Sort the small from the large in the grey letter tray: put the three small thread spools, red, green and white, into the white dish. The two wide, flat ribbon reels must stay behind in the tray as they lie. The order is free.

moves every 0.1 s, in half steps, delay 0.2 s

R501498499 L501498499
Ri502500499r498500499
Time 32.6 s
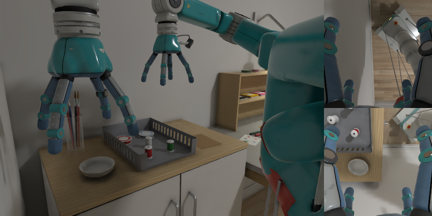C514 R500515413500600500481500402126t500427623i572500623m500572623r428500623e561476449 L467524326500600501518499598126t500573623i573500623m500427623r427500623e497443265

Ri509500496r491500496
Ri512500494r488500494
Ri520500488r480500488
hold
Ri513500491r487500491
hold
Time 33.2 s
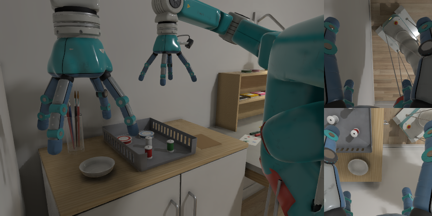C514 R500515413500600500481500402126t500427623i584500618m500572623r416500618e561476449 L467524326500600501518499598126t500573623i573500623m500427623r427500623e497444265

hold
R502500504500498500500t500501500m500499500
R491512524500490500500t500509500m500491500
R482528546500480500500t500512500m500488500
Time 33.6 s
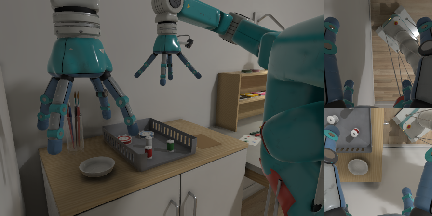C514 R500515413500600500482500402126t500427623i594500610m500572623r406500610e561476449 L467524326500600501518499598126t500573623i573500623m500427623r427500623e497444265

R476544562500472500500t500511500m500489500
R473554570500468500500t500509499m500490499
R472560572501466501500t500507500m500490500
R472562569501464501500t500505500m500489500
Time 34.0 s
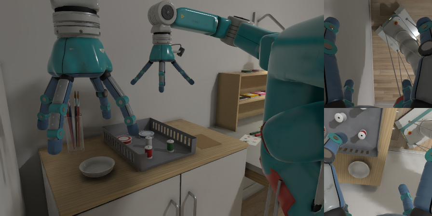C514 R496523424500600499498499400108t500439623i595500610m500560624r405500610e562478450 L467524326500600501518499598126t500573623i573500623m500427623r427500623e497443265

R474566566501464501500t500505500m500488500
R477570563501466501500t500506500m500489500
R478574559500464500500t500507500m500489500
R479576552500464500500t500508500m500488500
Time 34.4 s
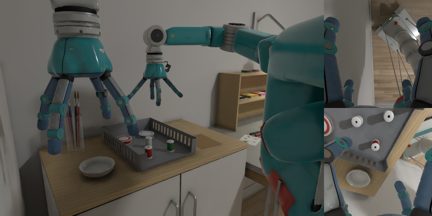C514 R489538439500600500525500403088t500446623i595500610m500548623r405500610e561483451 L467524326500600501518499598126t500573623i573500623m500427623r427500623e497443265

R482580549501466501500t500508500m500488500
R485582543501466501500t500508500m500495500
R489570533501472501500t500510500m500494500
R492552523501478501500t500512500
